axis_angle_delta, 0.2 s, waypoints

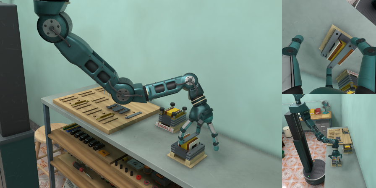R 503 -364 100, 1 -1 -100, -13 99 -1, 136, tips 0 -84 153, 63 36 152, -63 36 152. Base. Camera -315 -943 665, 61 71 -36, 77 -64 5

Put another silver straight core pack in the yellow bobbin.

position: -0.3 1.3 0.7; rotation: 0.85 0.53 0.01 0.1; gripper: 12.2; thumb: 0.0 0.0 0.0; index: -1.0 -0.6 0.2; middle: 1.0 -0.6 0.2
base: 0.0 0.0 0.0
